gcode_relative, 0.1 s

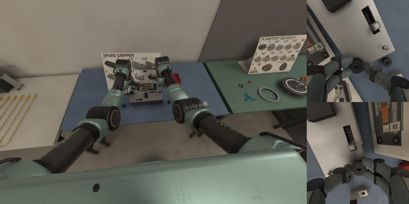R 635 -106 895, 0 0 -100, 97 -22 0, 15, tips 0 -17 144, 12 15 146, -12 16 146. L 634 105 895, 0 0 -100, -84 54 0, 15, tips 0 16 144, 12 -16 146, -12 -16 146. Base. Camera 126 -7 1530, 54 -5 -84, -10 -100 0

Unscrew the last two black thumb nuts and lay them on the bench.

T1 G91 G1 X0.8 Y-0.5 Z0.0 A0.0 B0.0 C12.5 S0.2
T2 G91 G1 X-0.3 Y-0.4 Z0.1 A0.0 B0.0 C12.7 S0.4
